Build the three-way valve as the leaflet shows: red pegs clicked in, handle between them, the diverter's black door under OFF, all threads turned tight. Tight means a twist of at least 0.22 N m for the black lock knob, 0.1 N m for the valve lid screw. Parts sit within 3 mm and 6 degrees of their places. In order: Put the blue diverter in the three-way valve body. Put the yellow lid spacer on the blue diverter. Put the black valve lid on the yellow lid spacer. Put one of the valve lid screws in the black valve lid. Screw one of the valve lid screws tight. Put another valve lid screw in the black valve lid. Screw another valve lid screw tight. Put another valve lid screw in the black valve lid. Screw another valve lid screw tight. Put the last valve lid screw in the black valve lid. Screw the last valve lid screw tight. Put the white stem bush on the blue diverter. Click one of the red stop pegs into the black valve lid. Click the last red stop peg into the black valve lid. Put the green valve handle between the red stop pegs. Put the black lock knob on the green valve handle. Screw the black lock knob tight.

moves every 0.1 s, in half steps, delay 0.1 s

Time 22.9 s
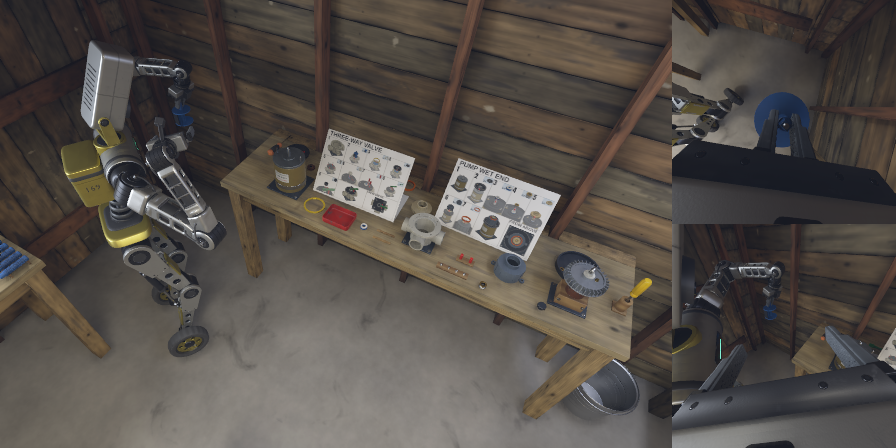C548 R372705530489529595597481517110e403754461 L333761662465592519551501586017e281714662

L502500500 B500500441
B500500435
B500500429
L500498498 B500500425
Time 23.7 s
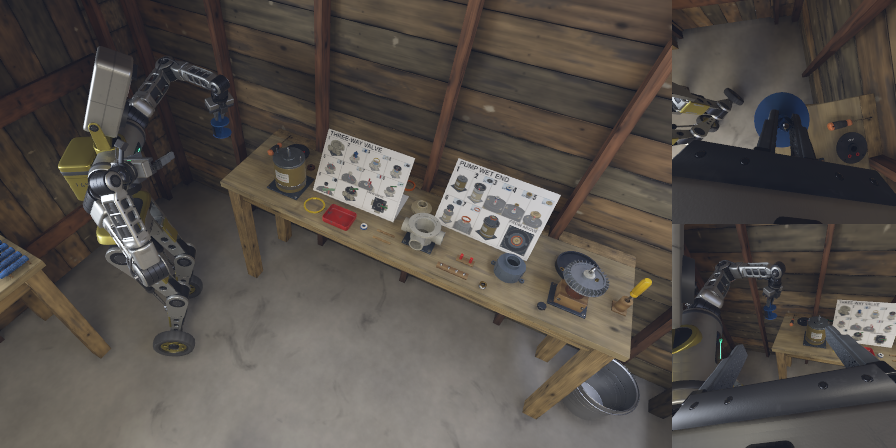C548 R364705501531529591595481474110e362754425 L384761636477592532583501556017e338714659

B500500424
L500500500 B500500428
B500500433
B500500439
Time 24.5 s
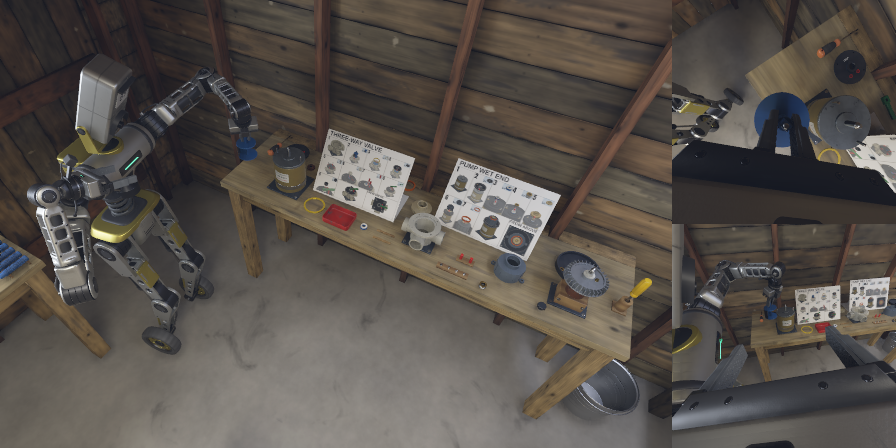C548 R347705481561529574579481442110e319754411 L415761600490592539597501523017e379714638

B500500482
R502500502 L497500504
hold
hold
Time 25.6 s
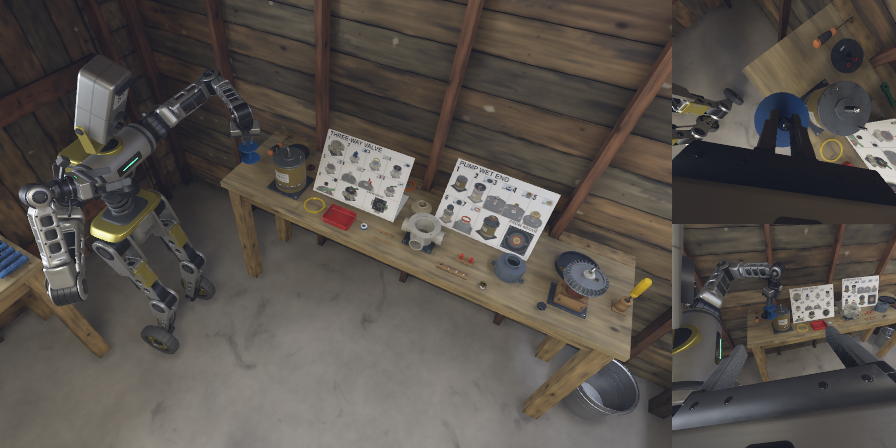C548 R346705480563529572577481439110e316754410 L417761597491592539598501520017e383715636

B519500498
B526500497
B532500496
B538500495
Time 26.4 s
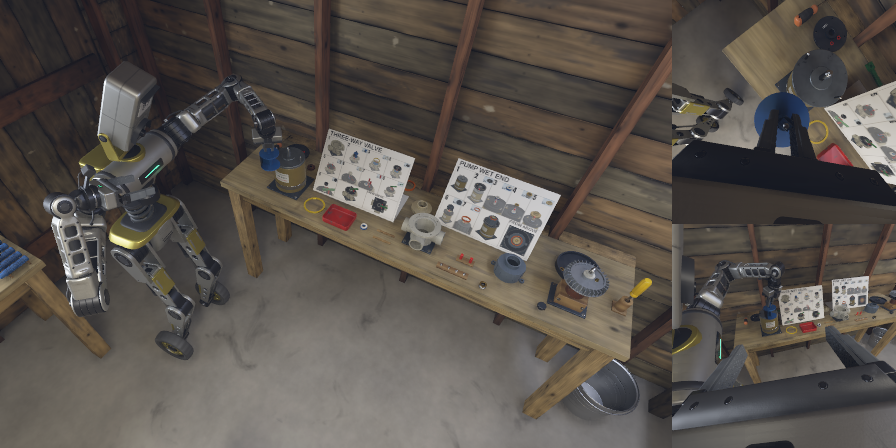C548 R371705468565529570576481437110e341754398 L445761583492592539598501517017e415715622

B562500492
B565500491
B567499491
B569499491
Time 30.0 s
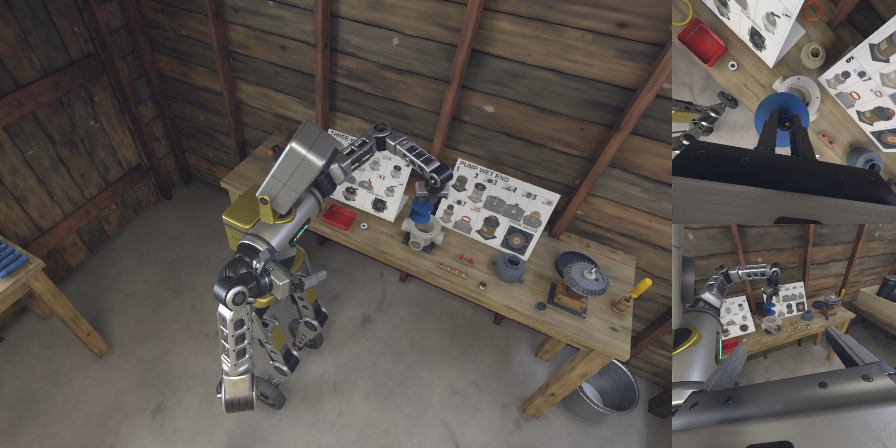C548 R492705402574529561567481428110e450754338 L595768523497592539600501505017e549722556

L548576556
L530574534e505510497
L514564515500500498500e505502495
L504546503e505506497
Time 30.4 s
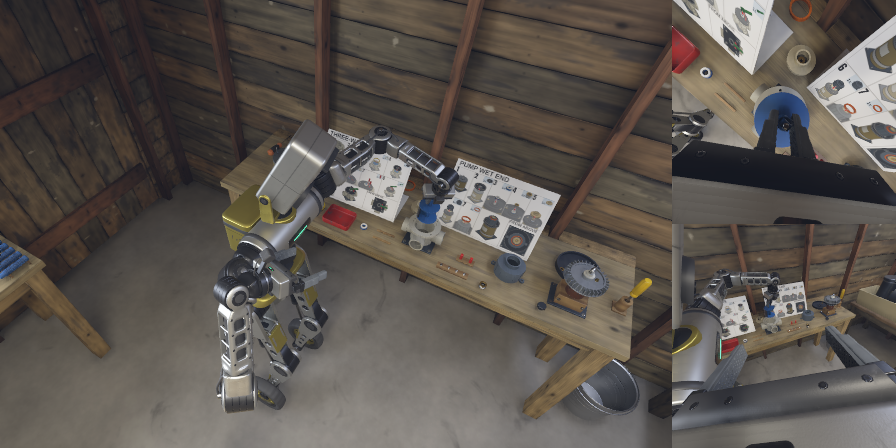C548 R492705402574529561567481428110e450754338 L604784534497592540600501505017e549724556

L500530498
L500516500
hold
hold
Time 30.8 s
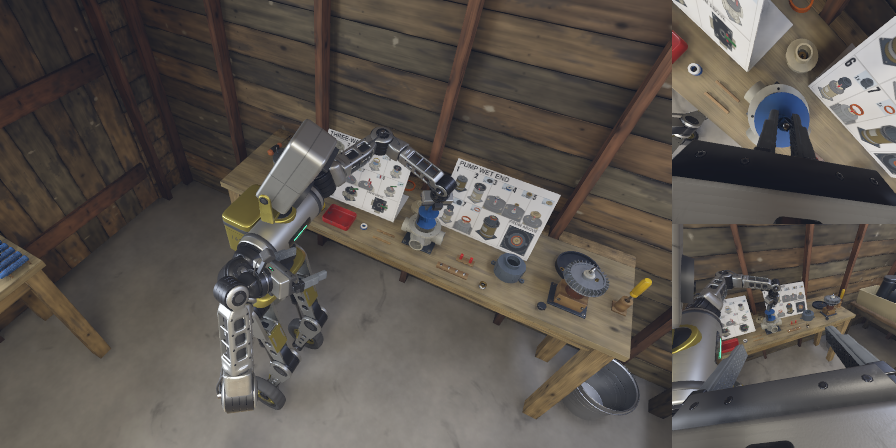C548 R492705402574529561567481428110e450754338 L604790534498592540600500505017e550725556

hold
hold
L498508500
L498518500500498500500
L498522500
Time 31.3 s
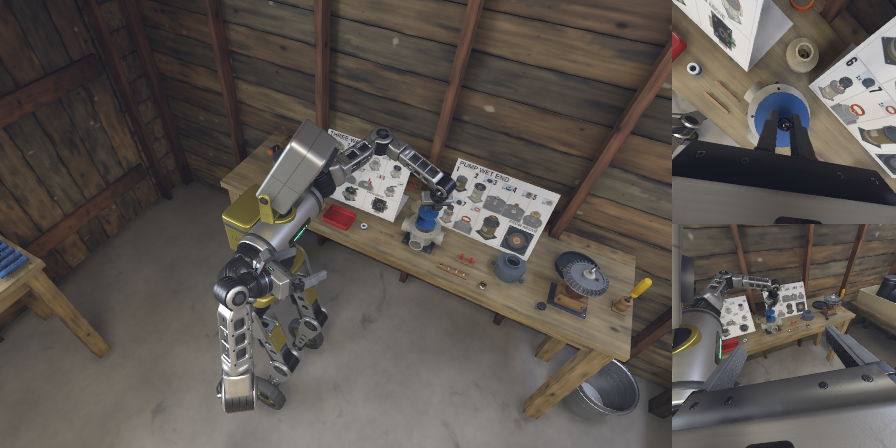C548 R492705402574529561567481428110e450754338 L604792534498592540600500505017e550726556

L500518498
L500516500e505510497
L500514500e502508498
L500508500e502506498
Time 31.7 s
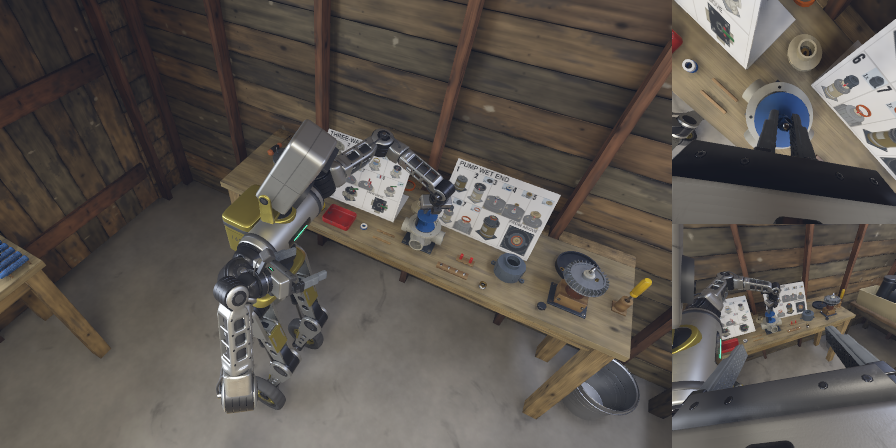C548 R492705402574529561567481428110e450754338 L604796534498592540600500506017e550727555

L500502500
hold
hold
hold
L500516500
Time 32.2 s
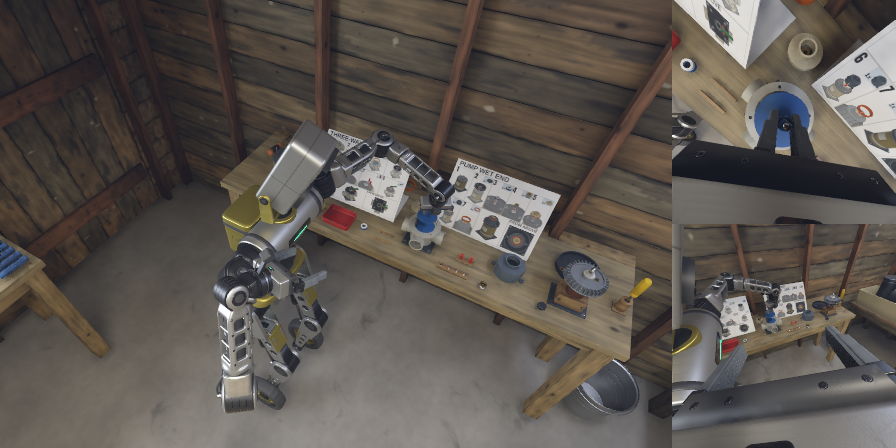C548 R492705402574529561567481428110e450754338 L604796534498592540600500505017e550727555

L500536500
L500548500
L500550498
L500546498
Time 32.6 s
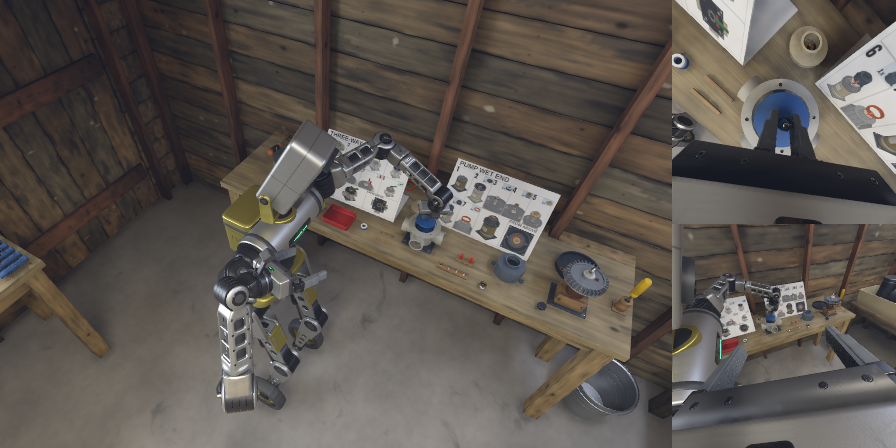C548 R492705402574529561567481428110e450754338 L604806534498592540600500506017e552729553

L500540500
L500528500
L500516500
hold
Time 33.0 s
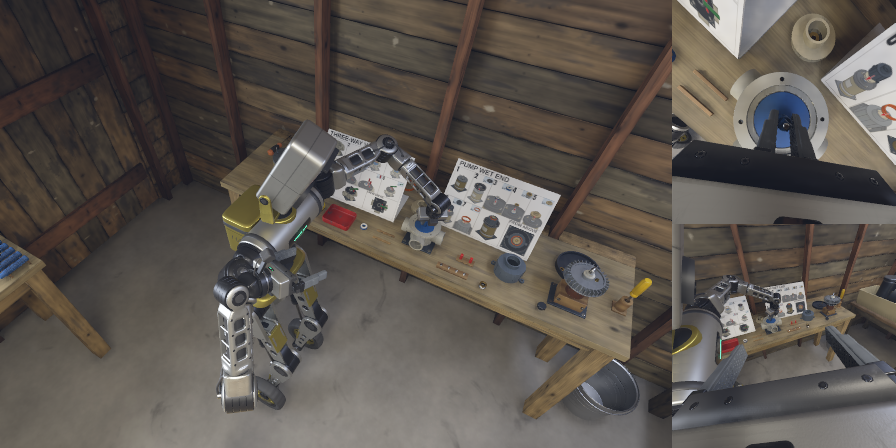C548 R492705402574529561567481428110e450754338 L604812534498592540600500505017e554731552

hold
L500500500
hold
L500500500500500500515
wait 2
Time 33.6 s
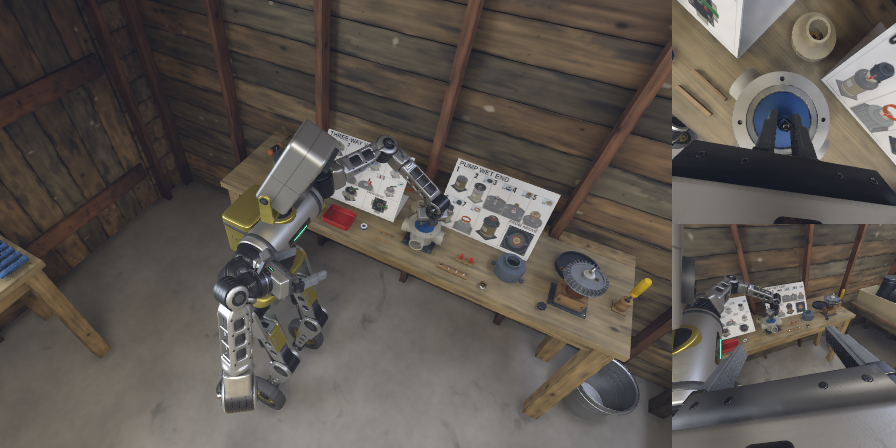C548 R492705402574529561567481428110e450754338 L604812534498592540600500505032e554731552

hold
L498496500
L498480500
L500460500500502500500
L502444500500510500500
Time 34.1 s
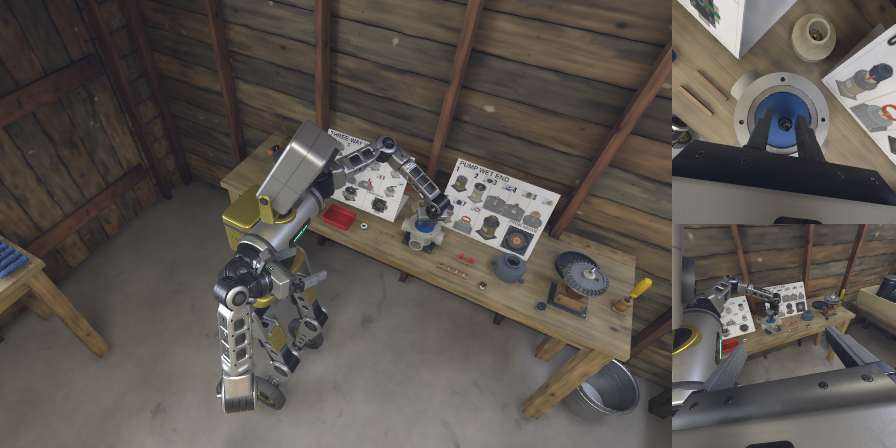C548 R492705402574529561567481428110e450754338 L604809534498592540600500505032e552730553

L502430500500522500500
L504412499500540500500
L506396499500558500500
L506388499500566502500
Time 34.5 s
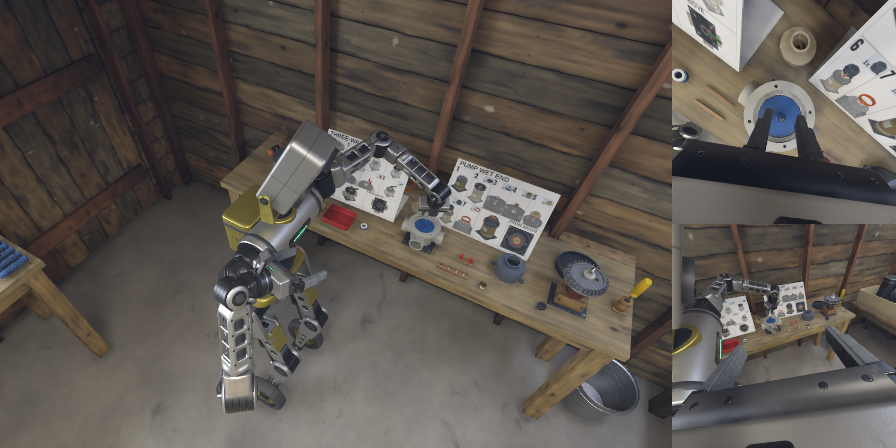C548 R492705402574529561567481428110e450754338 L605792534507592539598499482032e546729560

L505388497500568502500
L505396497498564502500
L505410497500556502500
L505434497500542502500
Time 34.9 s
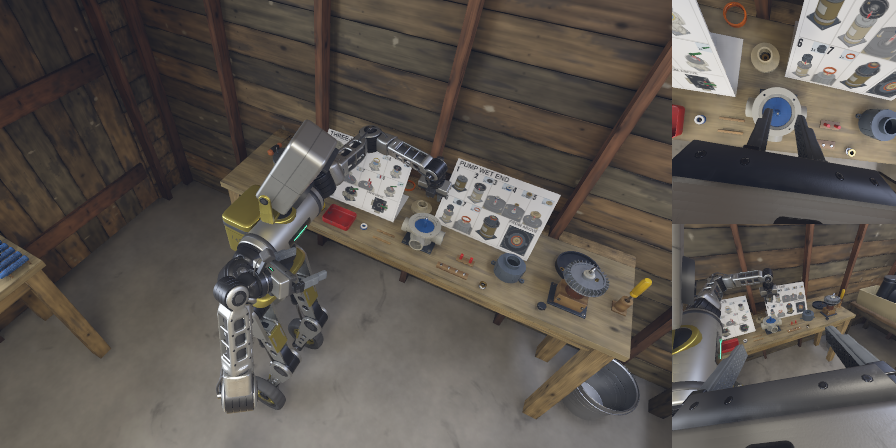C548 R492705402574529561567481428110e450754338 L606769533524593529579500438032e540729565

L503456496500526500500
L502478498500512500500
L500494500
hold
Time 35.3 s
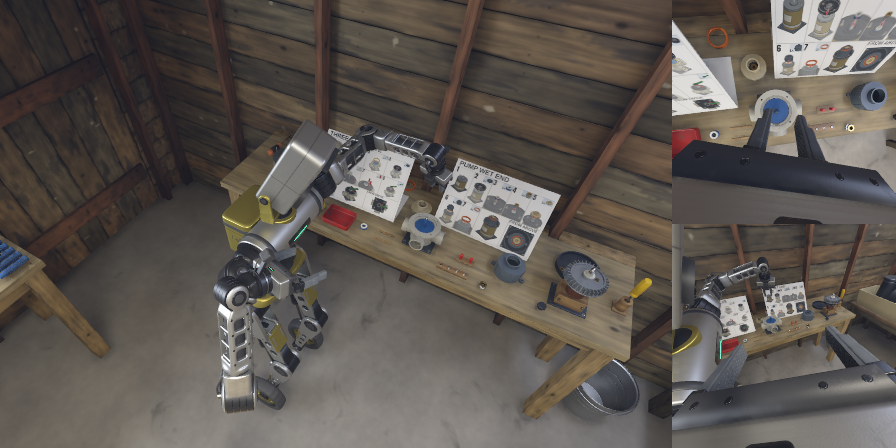C548 R492705402574529561567481428110e450754338 L606761533528593525567500426032e539729565

hold
B500500501
B500500505
B500500511
B500500518
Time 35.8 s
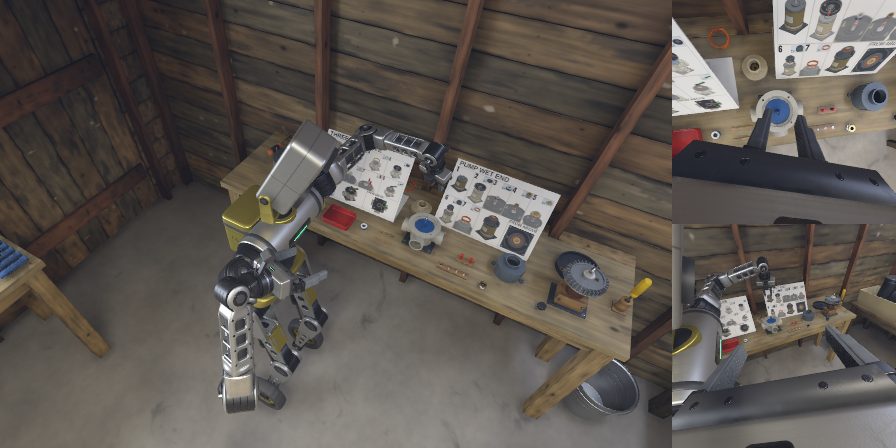C548 R493705402573529562568481429110e452754338 L605761535527593526568500427032e538729567

B500500524
L500500502 B500500529
B500500534
B500500540
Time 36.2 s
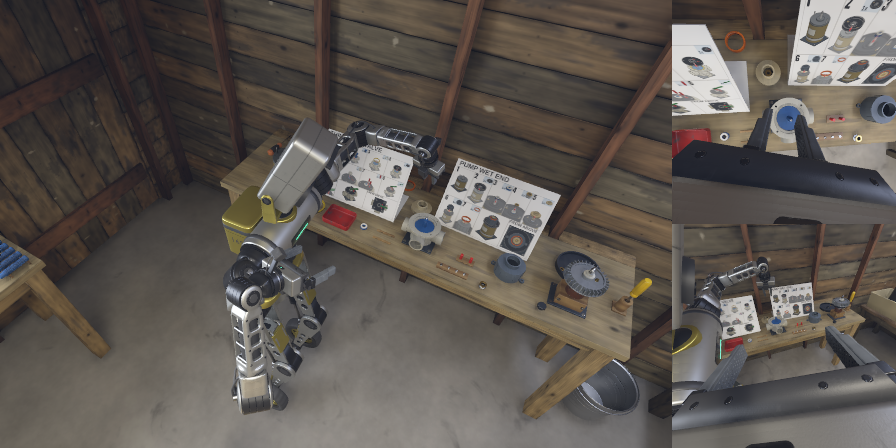C548 R498705405567529568574481435110e463754338 L598761548525593528574500433032e528729573

B500500545
B500500550
B500500555
L498500502 B500500559
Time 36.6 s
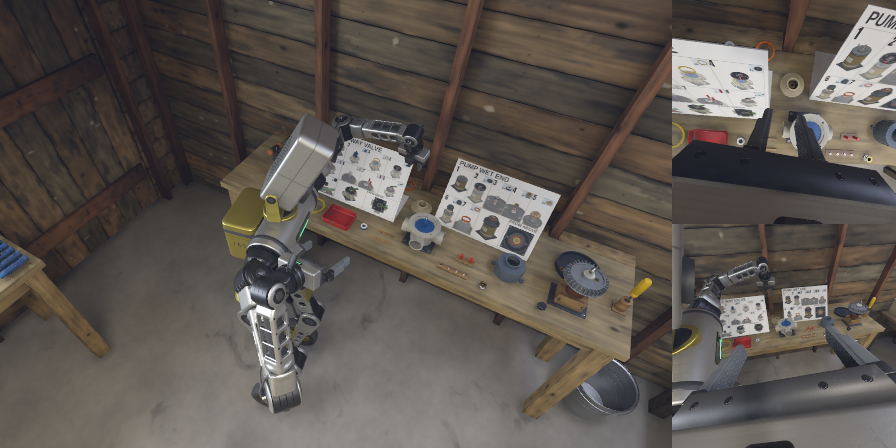C548 R506705412556529577583481447110e482754340 L584761568521593531583500445032e511729583

R502500502 B500500563
B500500567
B500500571
B500500574
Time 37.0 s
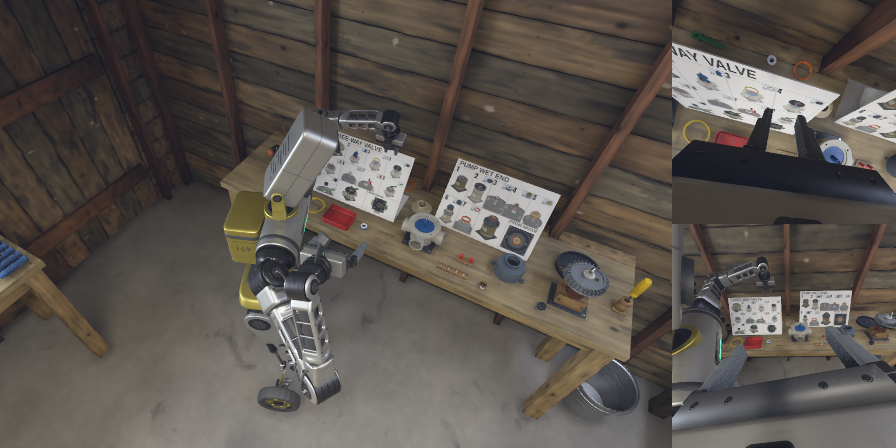C548 R515705423540529587592481465110e506754348 L560761591514593535593500463032e485729591

B500500577
B500500579
B500500581
B500500583
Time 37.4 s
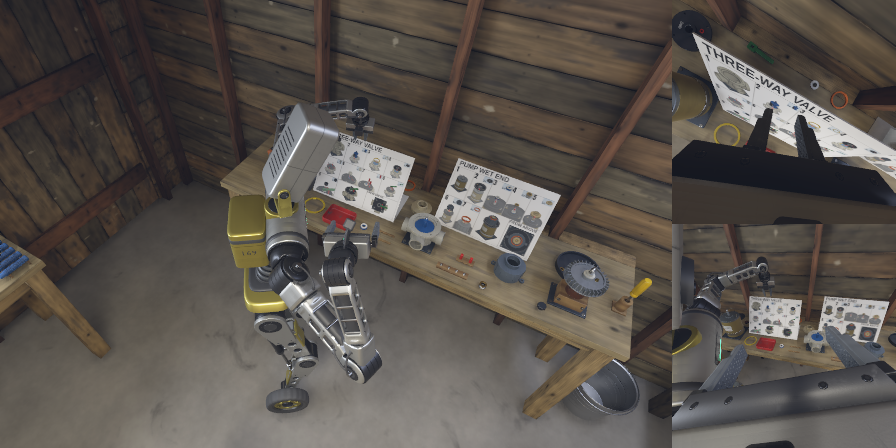C548 R523705438518529594597481487110e532754363 L526761612505593537599500486032e454729594

B500500584
B500500585
B500500585
B500500585
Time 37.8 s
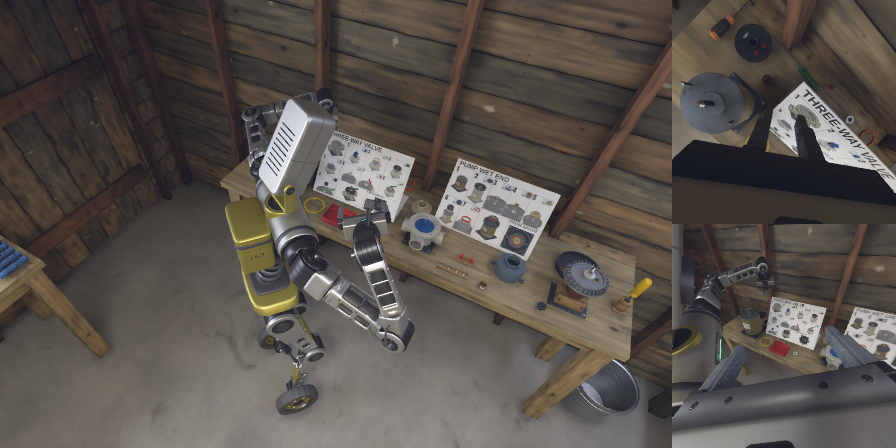C548 R527705456493529595597481513110e556754385 L486761625496593537599500512032e420729589

L498500500 B500500585
B500500584
B500500582
B500500581
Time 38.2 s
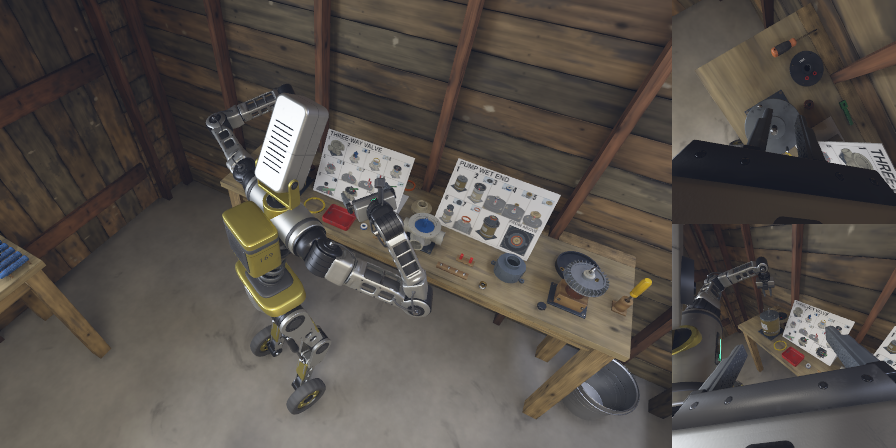C548 R527705474469529590591481537110e572754413 L444761627486593535593500537032e389729576

B500500579
B500500576
B500500573
L502500500 B500500570
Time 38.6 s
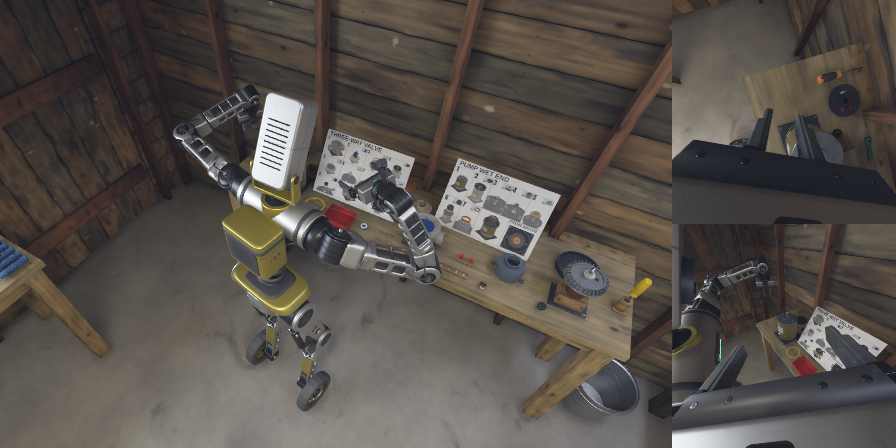C548 R521705492447529579578481559110e581754441 L402761618478593530580500559032e365729557

B500500567
B500500563
B500500558
B500500553
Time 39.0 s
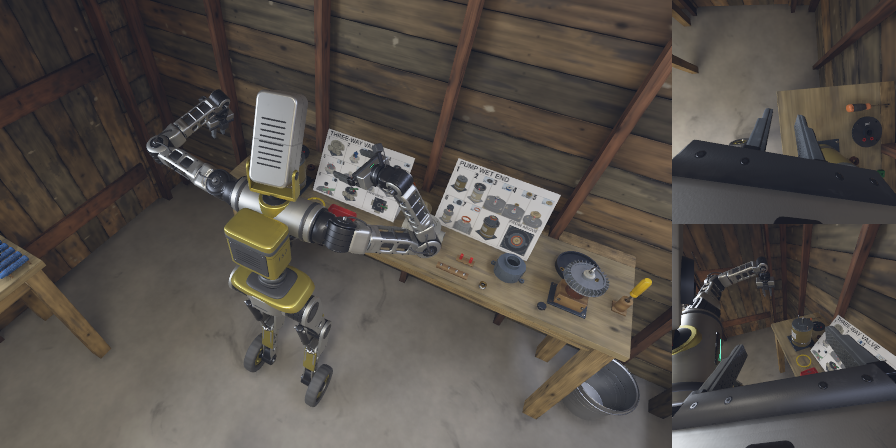C548 R516705502434529569567481572110e583754465 L377761607473593526569500572032e349729537

B500500549
B500500544
L502500502 B500500539
R502500498 B500500533
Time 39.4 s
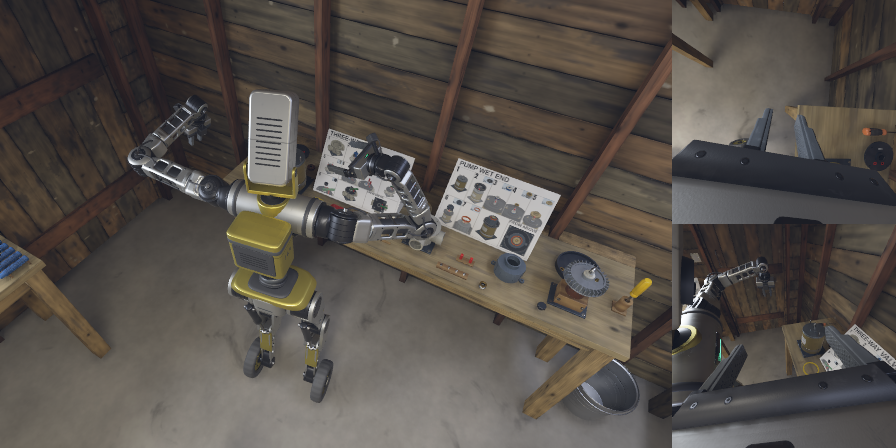C548 R510705510425529560557481580110e581754482 L358761594470593522559500581032e340729522

B500500528
B500500522
B500500516
L502500500 B500500510
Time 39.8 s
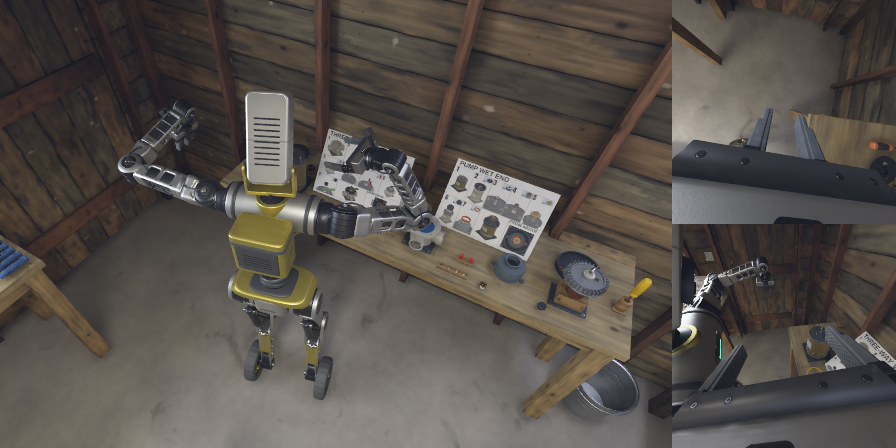C548 R507705513421529555551481584110e580754491 L349761587468593520553500585032e336729514

hold
hold
hold
hold
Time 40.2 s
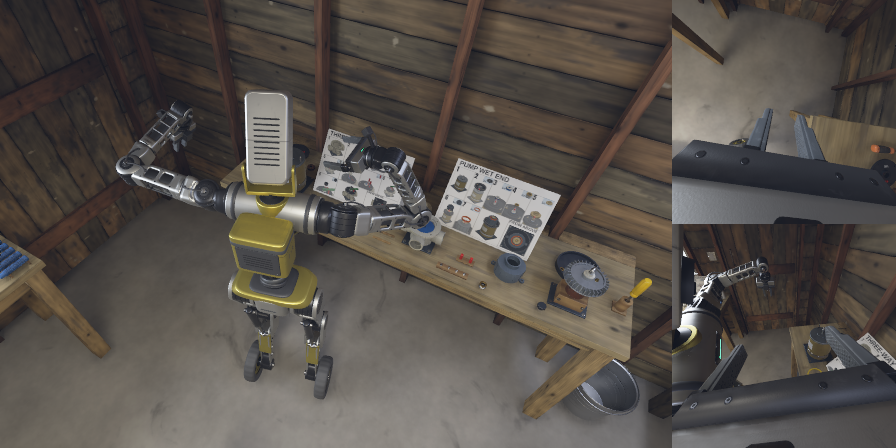C548 R507705513421529554551481584110e579754491 L349761587468593520553500585032e336729513

R492504521496502497500
R483512546491504494500
R475526570487506493500
R469540588483508491500
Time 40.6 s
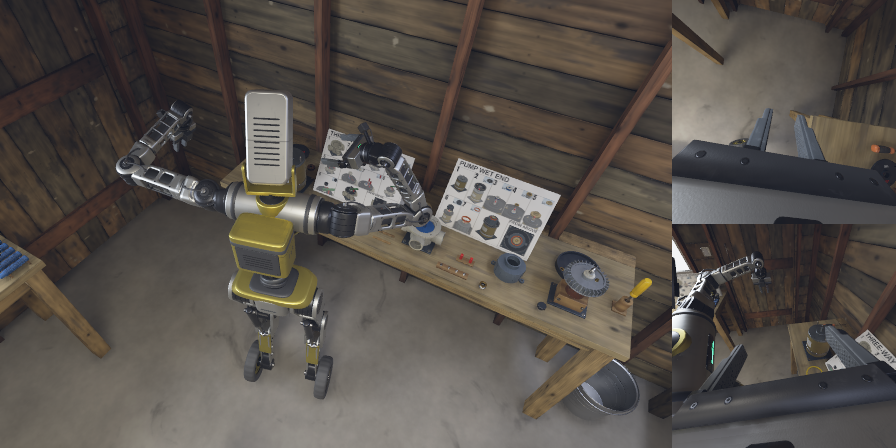C548 R503708522424535554552485584110e579752493 L349761587468593520552500585032e336729513

R467558598480508488500e481498537
R465572597480510488500
R468582594480512488500
R471588588480512488500
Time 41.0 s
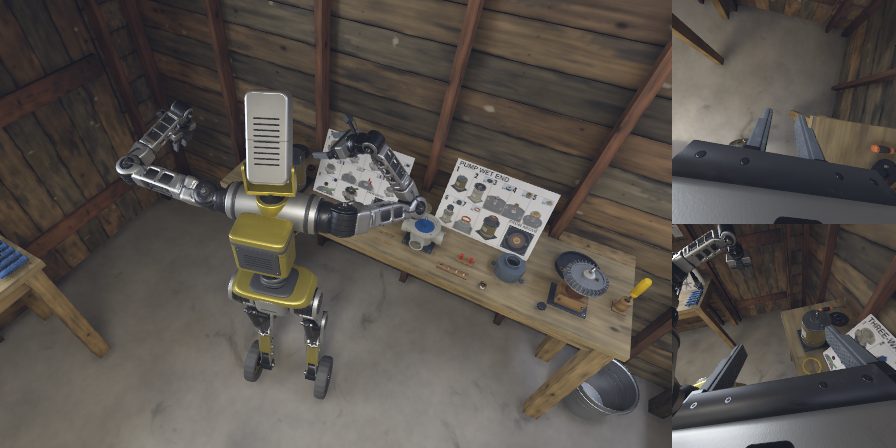C548 R496722543431550552557493582110e575753501 L349761587468593520553500585032e336729513

R472596582480512486500
R475602579480514486500
R476606573480514486500
R480610565480514486500
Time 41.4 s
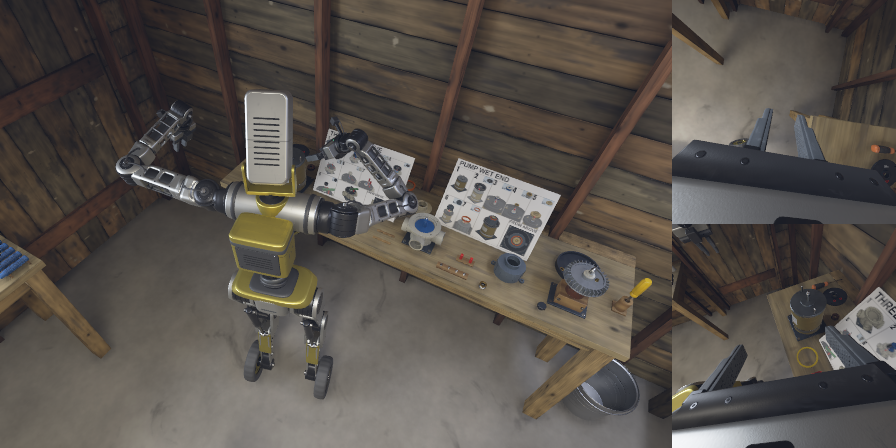C548 R490744560441564549563499577110e568758507 L349761587468593520552500585032e336729513

R481614559480514486500
R483616556482514486500
R484620550482514486500
R488622544482516486500
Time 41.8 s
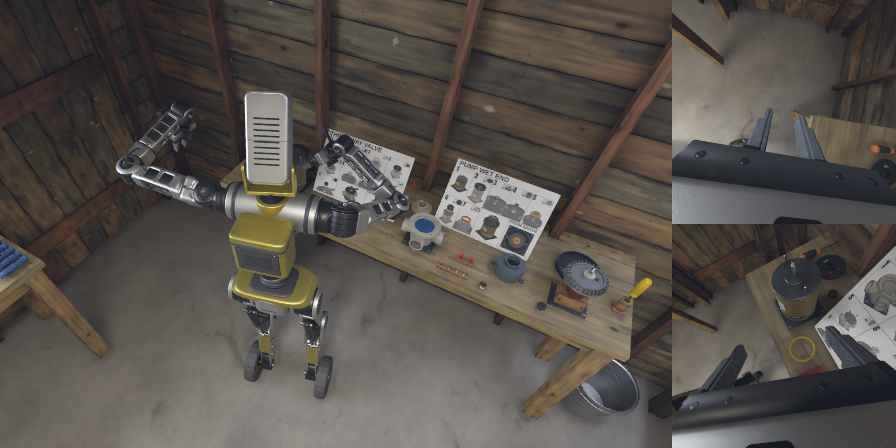C548 R487769572453576544571502571110e561764510 L349761587468593520552500585032e336729513

R491624539482516486500
R492626533484516487500
R493628527485516485500e459542502
R496628520485516485500e459538502
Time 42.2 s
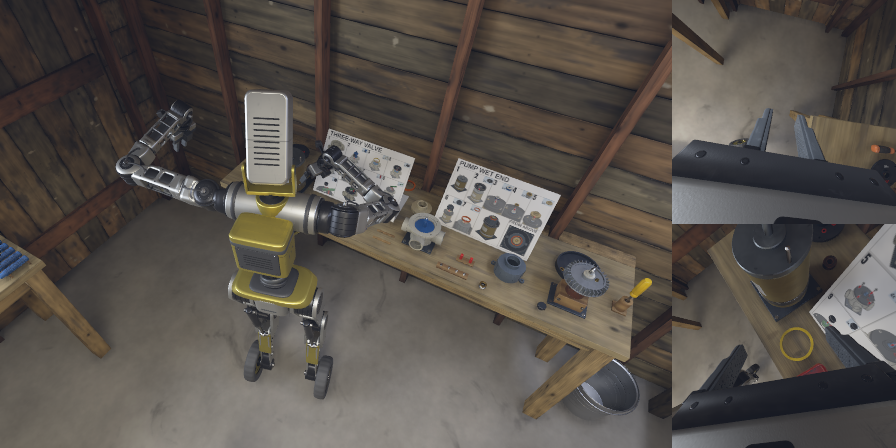C548 R485796580466586539579503562110e553772512 L349761587468593520552500585032e336729513

R497628514485516485500e461534501
R500622508486516485500
R501604504490514488500
R502580502493510493500
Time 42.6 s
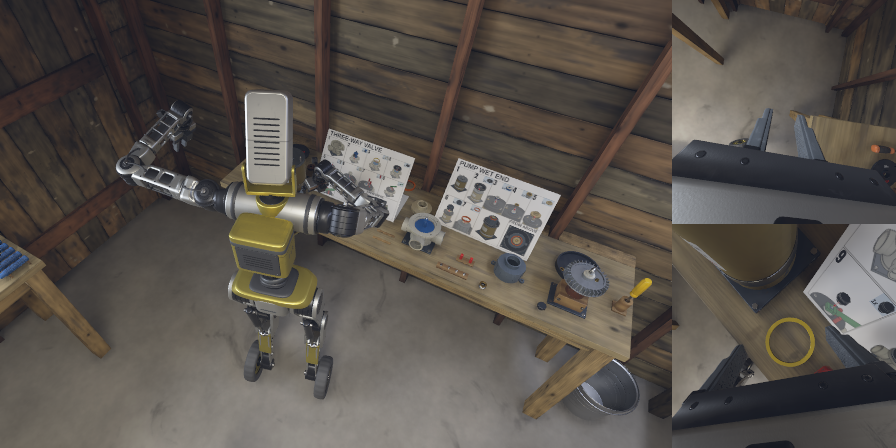C548 R485822582479592533585500552110e546778512 L349761587468593520553500585032e336729513

R502554498
R500534498
R500518498
hold
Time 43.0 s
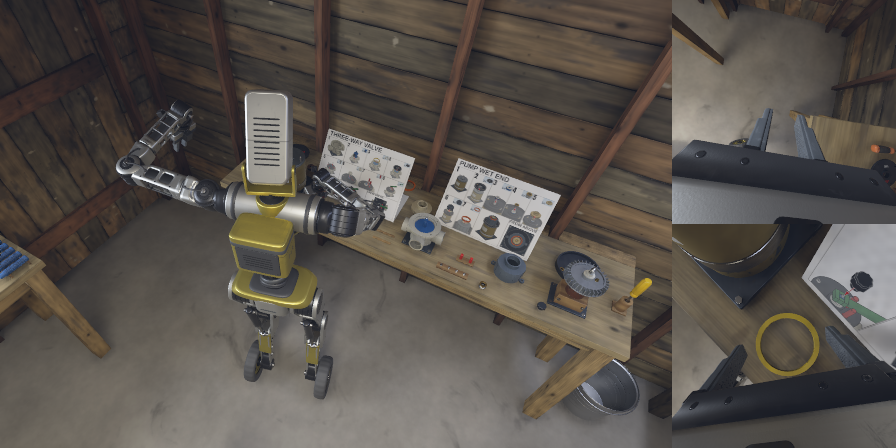C548 R485830582481593532586500550110e544781511 L349761587468593520553500585032e336729513

hold
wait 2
R502512502
R504522503498500498500
R502524500
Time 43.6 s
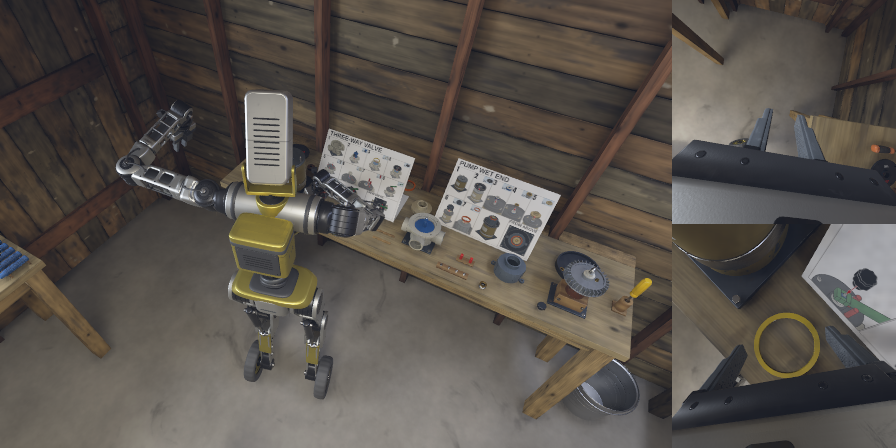C548 R485833582482593531586500550110e543781511 L349761587468593520553500585032e336729513

R500516500
R500510500
hold
hold
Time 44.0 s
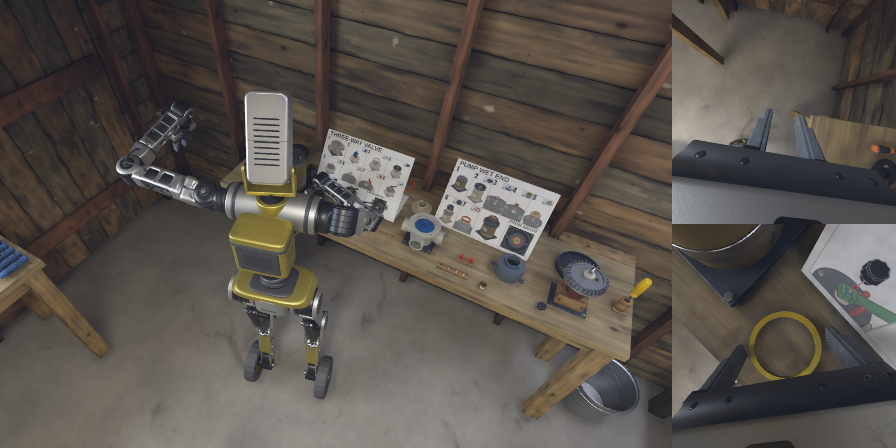C548 R485835582482593531586500550110e542782511 L349761587468593520553500585032e336729513

R498500500500500500460
R498500500500500500460
R500500500500500500460
R500500500500500500490
R500500500500500500490
R500500500500500500490
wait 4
R502476498500504500500
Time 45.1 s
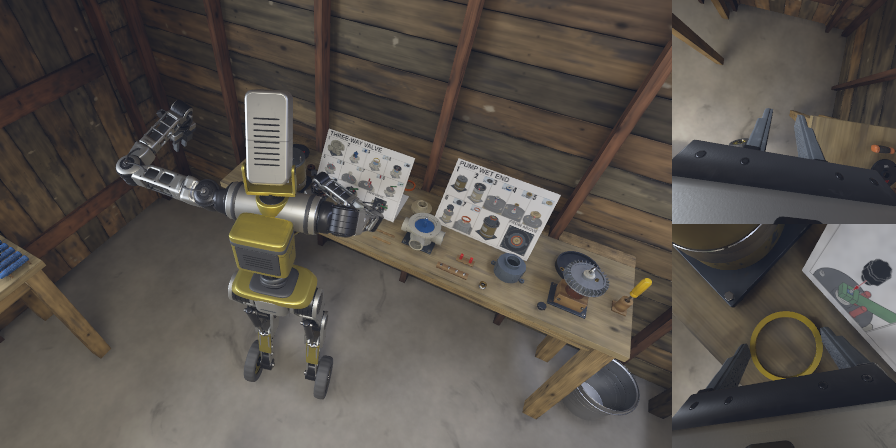C548 R485835582482593531586500550098e542782511 L349761587468593520552500585032e336729513

R507450497500508500500
R519422495500518500500
R536404491500530500500
R559402479500536500500
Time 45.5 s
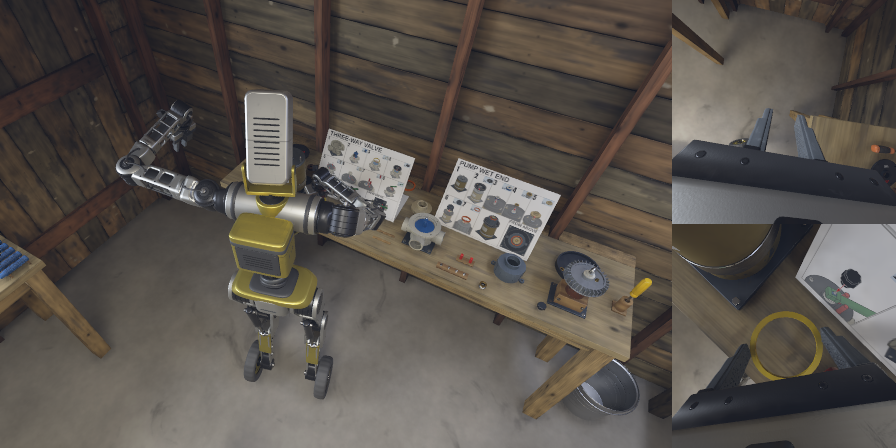C548 R488822581485593533591500541098e547778511 L349761587468593520552500585032e336729513

R581410470498538500500
R596424465498540500500
R605434461498540500500
R612446458498540500500
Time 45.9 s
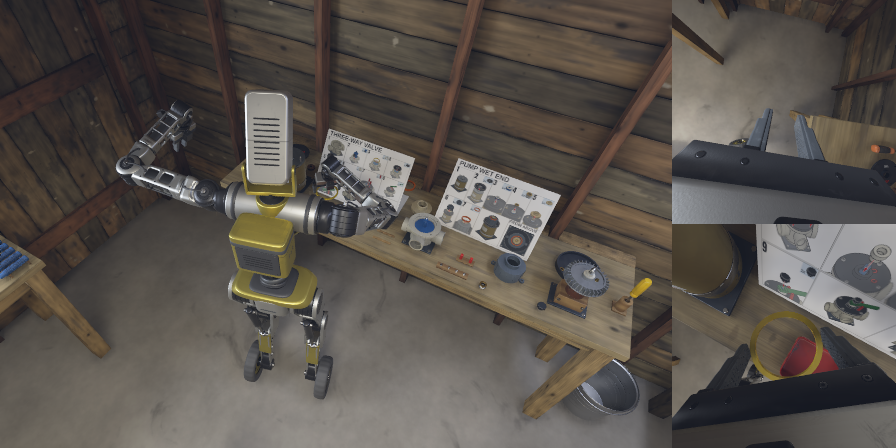C548 R506804574495593536599500514098e560773505 L349761587468593520553500585032e336729513

R616456455500540500500
R621466454500538500500e557482433
R621472454498538500500e554478431
R621478452498540500500
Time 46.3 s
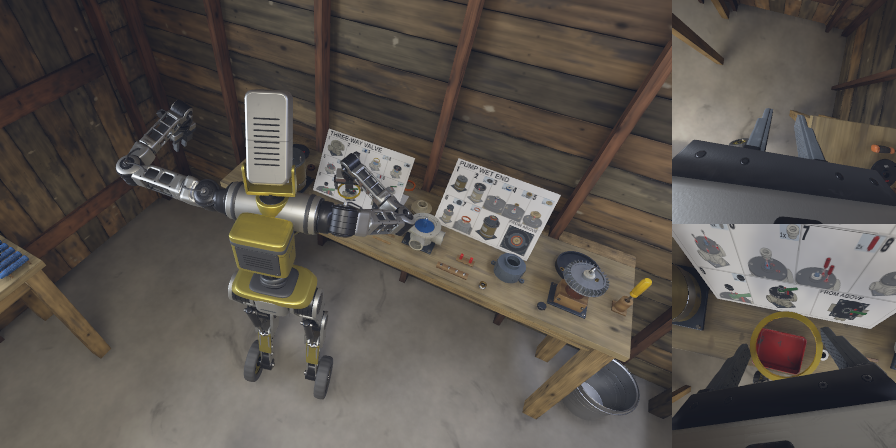C548 R531794565505593536599501485098e573769491 L349761587468593520553500585032e336729513

R623482452498540500500
R623486452498538500500
R623490452500540500500
R621494452500540500500
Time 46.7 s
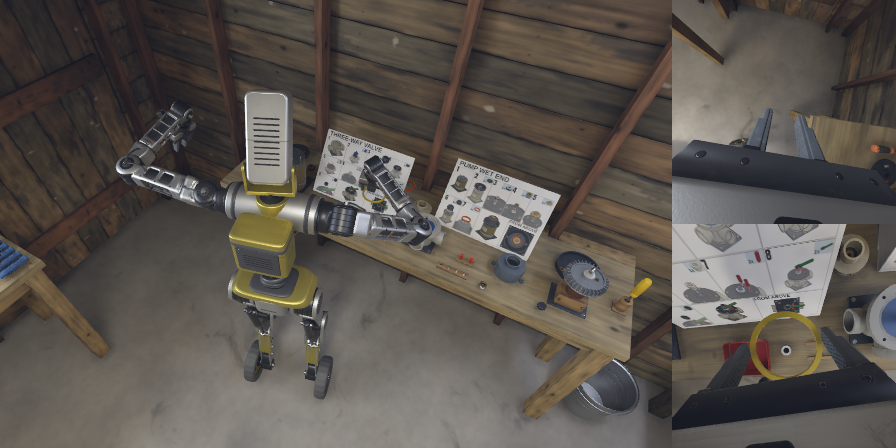C548 R558791554515593532590500457098e583760473 L349761587468593520553500585032e336729513

R621498452500538498500
R621504452500538498500
R621510450498538500500
R619520451498538500500
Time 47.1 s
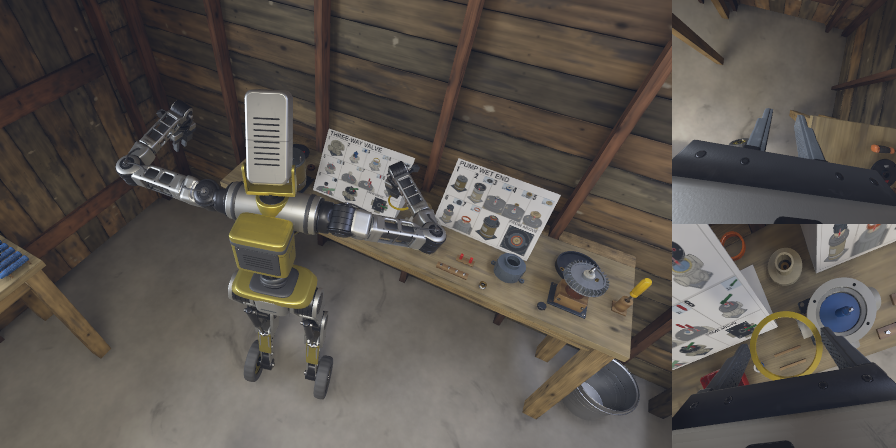C548 R584791543524593526573500432098e587746457 L349761587468593520553500585032e336729513

R610530456500538500500
R582542467500530500500
R549554479500520498500
R522558490500510498500
